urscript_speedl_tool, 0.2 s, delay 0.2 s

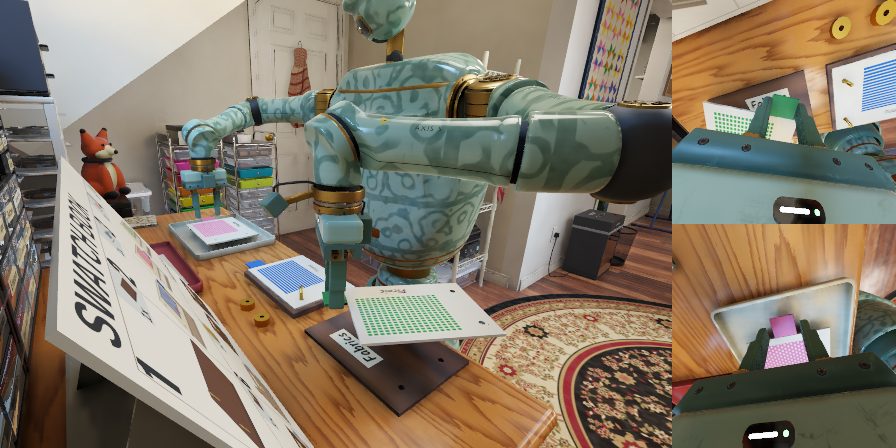R -361 268 921, 0 100 0, 79 0 62, 44. L 3 236 421, -1 100 -1, -14 1 99, 33. Base. Camera 317, 1 31 95, 100 -2 0

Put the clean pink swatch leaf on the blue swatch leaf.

speedl(in_tool([0.001, -0.003, 0.012, 0.00, 0.00, 0.00]), a=5) # right
rq_move(153) # right
speedl(in_tool([0.000, 0.000, 0.000, 0.00, 0.00, 0.00]), a=5) # left
rq_move(254) # left
set_base([0.000, 0.000, 0.00])
